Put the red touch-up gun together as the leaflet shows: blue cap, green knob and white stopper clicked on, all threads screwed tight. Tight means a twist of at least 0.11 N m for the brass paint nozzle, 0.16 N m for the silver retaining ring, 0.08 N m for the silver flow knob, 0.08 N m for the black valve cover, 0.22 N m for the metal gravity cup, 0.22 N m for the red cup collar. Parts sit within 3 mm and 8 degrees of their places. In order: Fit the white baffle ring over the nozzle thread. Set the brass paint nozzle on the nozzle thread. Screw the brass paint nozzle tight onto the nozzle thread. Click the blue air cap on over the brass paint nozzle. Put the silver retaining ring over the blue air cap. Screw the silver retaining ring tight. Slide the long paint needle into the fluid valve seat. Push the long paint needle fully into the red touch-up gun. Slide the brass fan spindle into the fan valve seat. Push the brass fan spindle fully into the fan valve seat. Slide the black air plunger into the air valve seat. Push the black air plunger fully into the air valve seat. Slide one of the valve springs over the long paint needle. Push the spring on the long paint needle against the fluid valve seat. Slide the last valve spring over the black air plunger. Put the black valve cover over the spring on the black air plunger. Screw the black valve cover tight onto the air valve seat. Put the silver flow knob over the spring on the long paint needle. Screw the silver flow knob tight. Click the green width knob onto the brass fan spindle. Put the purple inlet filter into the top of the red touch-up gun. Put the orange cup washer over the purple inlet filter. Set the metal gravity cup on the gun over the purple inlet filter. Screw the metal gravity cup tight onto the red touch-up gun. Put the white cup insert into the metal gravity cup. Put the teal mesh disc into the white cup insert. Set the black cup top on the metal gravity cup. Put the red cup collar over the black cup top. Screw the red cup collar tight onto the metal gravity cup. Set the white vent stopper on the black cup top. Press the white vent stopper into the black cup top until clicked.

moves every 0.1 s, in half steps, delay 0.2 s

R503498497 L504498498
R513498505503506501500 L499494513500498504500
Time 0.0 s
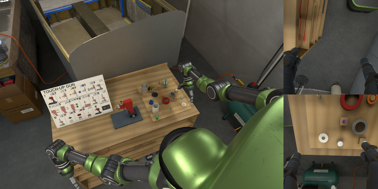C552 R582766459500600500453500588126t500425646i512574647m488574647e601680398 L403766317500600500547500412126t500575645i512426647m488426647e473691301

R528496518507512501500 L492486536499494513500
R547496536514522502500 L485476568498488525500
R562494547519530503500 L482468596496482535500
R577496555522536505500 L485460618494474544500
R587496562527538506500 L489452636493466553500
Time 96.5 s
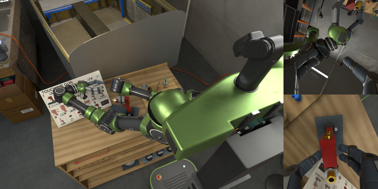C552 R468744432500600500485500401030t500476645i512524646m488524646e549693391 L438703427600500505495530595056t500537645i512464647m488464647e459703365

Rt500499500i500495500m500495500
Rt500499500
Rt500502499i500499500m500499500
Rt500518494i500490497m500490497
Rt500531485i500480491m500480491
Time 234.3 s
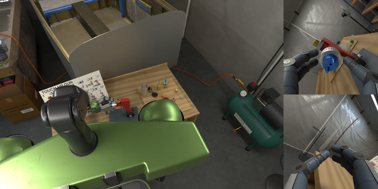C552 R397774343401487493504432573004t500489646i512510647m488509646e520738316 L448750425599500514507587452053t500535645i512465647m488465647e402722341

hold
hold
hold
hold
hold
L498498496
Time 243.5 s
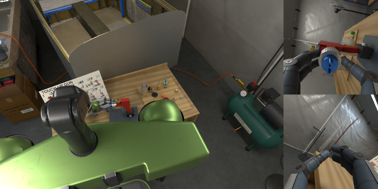C552 R397774343401487493504432573004t500489646i512510647m488509646e520738316 L449751425599500513500600500040t500528645i512471646m488472646e404728331

hold
L498498496504498500500
hold
hold
hold
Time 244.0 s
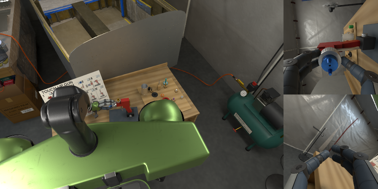C552 R397774343401487493504432573004t500489646i512510647m488509646e520738316 L449751425599500514497598518040t500528645i512471646m488472646e404729328

L501500497t500492498i500507499m500507499
L501500497491500500500t500497500i500503500m500503500
L501500497460500494500t500501500i500499500m500499500
L500498496425500490500t500502500i500498500m500498500
L501498497397500485500t500503500i500497500m500497500
L501498497391500485500t500504500i500496500m500497500
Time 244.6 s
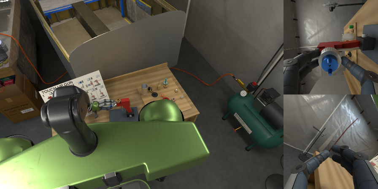C552 R397774343401487493504432573004t500489646i512510647m488509646e520738316 L449751425599500514499600507042t500529645i512470647m488470647e404728331

L501498497419502490500i500497500
L501498497456502495500t500503500
hold
Lm500499500
hold
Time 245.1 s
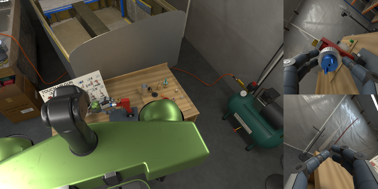C552 R397774343401487493504432573004t500489646i512510647m488509646e520738316 L449751425599500514506587452050t500534645i512467647m488467647e402722341

Lt500501501
Lt500496501i500505500m500505500
L499498498502500499500
Lt500495500i500505500m500505500
L501498497504500500500i500501500m500501500
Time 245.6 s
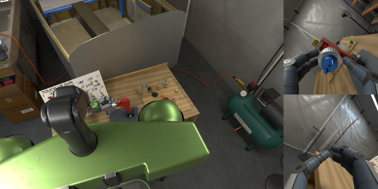C552 R397774343401487493504432573004t500489646i512510647m488509646e520738316 L449751425599500514506587451048t500533646i512468647m488468647e402722341

L501500497519500503500t500495498i500503499m500503499
L501500497544500506500t500491497i500507498m500507498
L501500497570500510500t500489497i500509498m500509498
L499498498586500512500i500509498
L499498498593500513500t500490498i500510498m500510498
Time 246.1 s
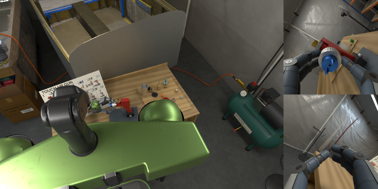C552 R397774343401487493504432573004t500489646i512510647m488509646e520738316 L449751425599500514505593465040t500528645i512471646m488471646e403725337

L499498498593500513500
L499498498594500515500
L499498498596500514500m500509498
L499498498595500512500
L499500498595500512500
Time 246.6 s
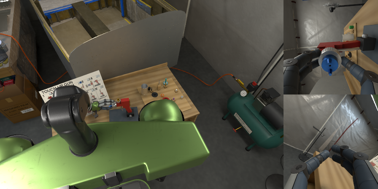C552 R397774343401487493504432573004t500489646i512510647m488509646e520738316 L449751425599500513496595529039t500528645i512472646m488472646e404730326

L499498498595498512500
L499498498595498512500
L499500498579498511500
L499500498549498507500
hold
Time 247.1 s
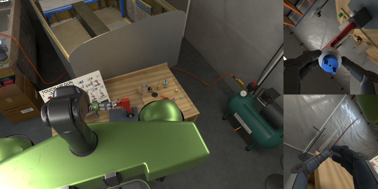C552 R397774343401487493504432573004t500489646i512510647m488509646e520738316 L449751425599501513489555583039t500528645i512472646m488472646e405733317

hold
L499500498502500499500
hold
hold
Lt500492498i500507499m500506499
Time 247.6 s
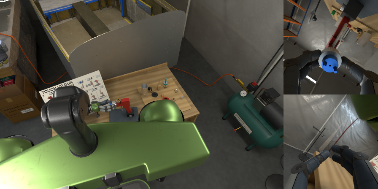C552 R397774343401487493504432573004t500489646i512510647m488509646e520738316 L449751426599501514487541590039t500528645i512472646m488472646e405734317

L499500498490500498500t500497500i500502500m500502500
L500500496456500494500t500501500i500499500m500499500
L500500496415500487500t500502500i500498500m500498500
L501500497381500483500t500503500i500497500m500497500
L500498500365500482500t500503500i500496500m500496500
L500498500358500482500t500503500
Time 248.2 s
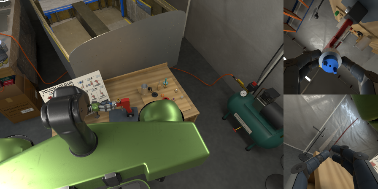C552 R397774343401487493504432573004t500489646i512510647m488509646e520738316 L449751425599500513490565575043t500531645i512471647m488470647e405733320

L499498498358500482500t500503500i500497500
L501498497358500482500
L501498497363500482500m500499500
L501498497398502488500t500501500
L500498496442502493500
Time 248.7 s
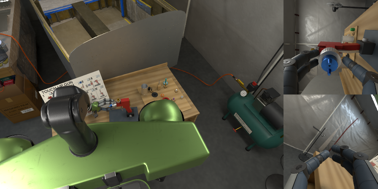C552 R397774343401487493504432573004t500489646i512510647m488509646e520738316 L449751425599499514503599484050t500534645i512467646m488467647e403725336

hold
hold
L501498497
hold
Lt500495500i500505500m500505500
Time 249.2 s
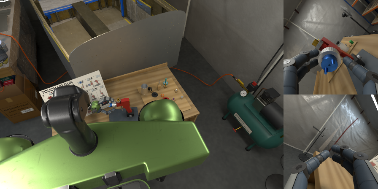C552 R397774343401487493504432573004t500489646i512510647m488509646e520738316 L449751425599500514507587451051t500535645i512466646m488466647e402722341

L502498499503500501500
L502498499504500500500i500505500m500505500
L501498497t500499500i500501500m500501500
L501500497516500502500t500497499i500502499m500502499
L501500497542500505500t500492498i500506499m500506499
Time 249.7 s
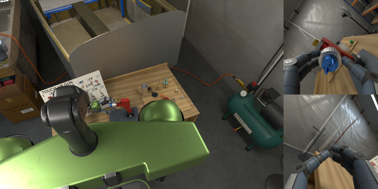C552 R397774343401487493504432573004t500489646i512510647m488509646e520738316 L449751425599500514507588452043t500531645i512471647m488471647e402722341

L501500497568500509500t500488497i500509498m500509498
L501498497585500513500t500490498
L499498498592500514500t500490498i500510498m500510498
L499498498594500515500
L499498498596500514500i500510498
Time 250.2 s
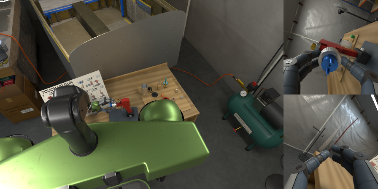C552 R397774343401487493504432573004t500489646i512510647m488509646e520738316 L449751425599500514502599488039t500528645i512471646m488472646e403727333

L501500497596500514500
L501500497595500512500
L501500497595500512500
L499500498595498512500
L501500497595498512500
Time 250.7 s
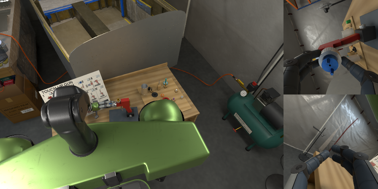C552 R397774343401487493504432573004t500489646i512510647m488509646e520738316 L449751425599500513493584553039t500528645i512472646m488472646e405732322

L499500498582498512500
L499500498553498507500
hold
hold
hold
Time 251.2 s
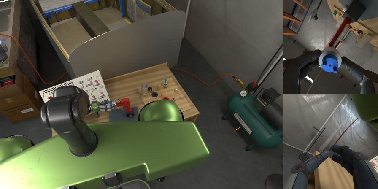C552 R397774343401487493504432573004t500489646i512510647m488509646e520738316 L449751426599500514488542590039t500528645i512472646m488472646e405734317

L499500498500500500500
Lt500491498i500507499m500507499
L499500498498500501500t500497499i500503499m500503499
L500500496493500499500t500501500i500499500m500499500
L500500496460500494500t500502500i500498500m500498500
L500500496420500488500t500503500i500497500m500497500
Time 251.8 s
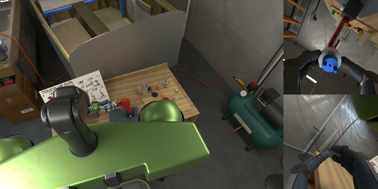C552 R397774343401487493504432573004t500489646i512510647m488509646e520738316 L449751426599500514487542590041t500529645i512471646m488471646e405734317

L501498497383500484500t500504500i500496500m500496500
L501498497366500483500
L500500500358500482500
L500500500358500482500
L500498500358500480500t500501500i500499500m500499500
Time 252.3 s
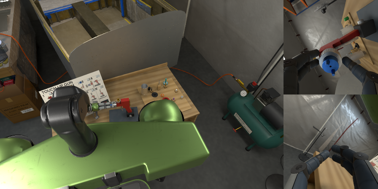C552 R397774343401487493504432573004t500489646i512510647m488509646e520738316 L449751425599500514495593537049t500534645i512467646m488467646e404731325

L501496497360500481500
L500496496393502486500m500499500
hold
L500498496478502499500
L501498497
